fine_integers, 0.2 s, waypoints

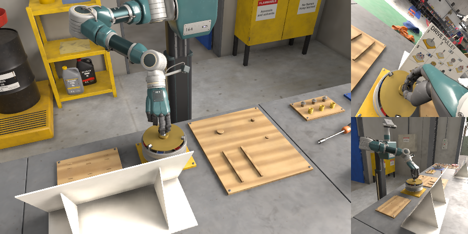R 561 -309 998, -1 -1 -100, 97 -24 0, 17, tips 15 31 124, 25 60 124, 6 65 125, -10 43 56, -22 41 51. Base. Camera 1333 -544 1670, -74 27 -62, 36 93 -3
56066,-30915,99776,24666,19392,-184,1696,1497,3076,12373,2466,6009,12437,612,6535,12503,-994,4327,5579,-2180,4147,5063,0,0,0

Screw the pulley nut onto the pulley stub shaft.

56061,-30867,98799,24531,19564,-125,275,1720,6268,10978,2120,4687,11883,542,4708,11624,-1006,4353,5566,-2141,4146,5063,-2,-3,1
